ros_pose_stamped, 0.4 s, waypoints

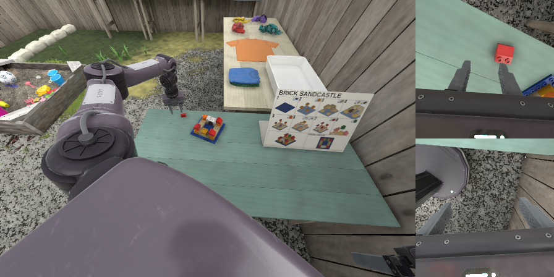R 316 -266 285, 0 0 -100, 70 -71 0, 110. L 465 581 59, 0 0 -100, 81 -58 0, 45. Base. Head 39 55. Camera 110 47 659, 44 36 -83, 63 -78 0
right_pose: {position: {x: 0.3156, y: -0.2658, z: 0.2854}, orientation: {x: 0.925, y: 0.381, z: 0.001, w: 0.000}}
right_gripper: {position: 0.1100}
left_pose: {position: {x: 0.4649, y: 0.5806, z: 0.0592}, orientation: {x: -0.889, y: -0.458, z: 0.001, w: 0.001}}
left_gripper: {position: 0.0453}
base: {forward: 0.0000, left: 0.0000, turn_left: 0.000}
head: {pan: 0.684, tilt: 0.967}

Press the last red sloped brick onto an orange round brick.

right_pose: {position: {x: 0.3160, y: -0.2661, z: 0.2854}, orientation: {x: 0.925, y: 0.381, z: 0.001, w: 0.000}}
left_pose: {position: {x: 0.4999, y: 0.5673, z: 0.0462}, orientation: {x: -0.915, y: -0.404, z: 0.000, w: 0.001}}
base: {forward: 0.0002, left: -0.0002, turn_left: 0.000}
head: {pan: 0.682, tilt: 0.967}
